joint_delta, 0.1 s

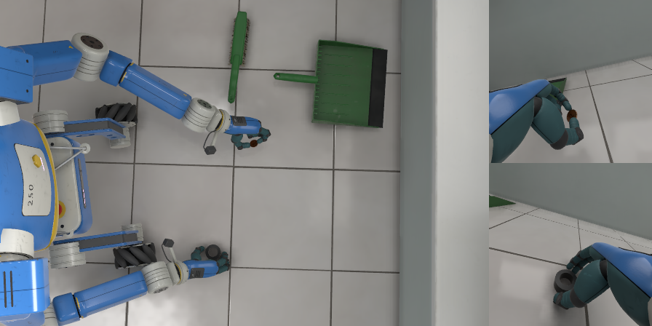R joints -13 18 -14 92 2 -28 53, 465 -233 18, 25 36 -90, 90 -44 7, 53, tips 15 12 125, 21 80 126, 4 80 125. L joints 25 22 -41 76 8 -36 70, 633 57 105, 17 -43 -89, -98 -18 -11, 10, tips 18 -29 107, 18 -64 108, 6 -45 64. Torso joints 14. Base. Camera 590 -174 1926, 0 10 -100, 99 -15 -1

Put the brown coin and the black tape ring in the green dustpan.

R501498500498499501500491t500504500i500495500m500495500 L500500500500501500500490t500497498i501504498m500500500 B500500500
